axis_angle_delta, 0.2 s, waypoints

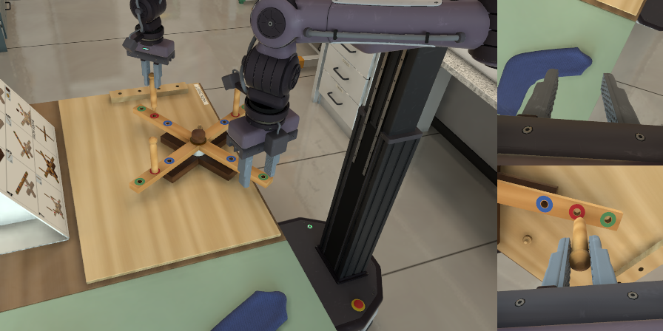R 512 -231 994, 0 0 -100, 78 -63 0, 18. L 443 302 1119, 0 0 -100, -97 -24 0, 44. Base. Camera 724 844 1674, -33 -68 -66, -93 36 9

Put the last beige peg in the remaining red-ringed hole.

right position: 0.0 1.0 -0.8; rotation: 0.95 -0.31 0.01 0.3; gripper: 0.0
left position: 0.0 0.0 0.0
base: 0.0 0.0 0.0
